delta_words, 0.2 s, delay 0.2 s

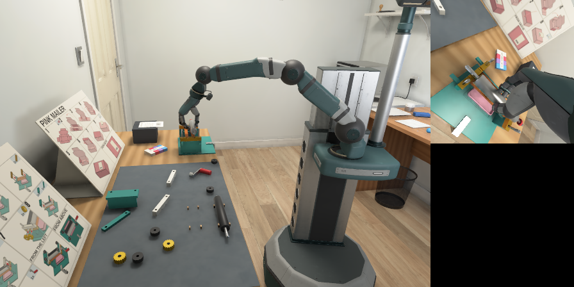R -99 427 1200, 24 95 20, -95 27 -15, 19, tips 15 30 124, 23 64 125, 7 64 125. Base. Camera 527, 0 39 92, 100 -1 0

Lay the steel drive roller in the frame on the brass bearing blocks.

R left 1 down 3 tipleft 1 close 15t505535484i498481493m499484493 B500500500
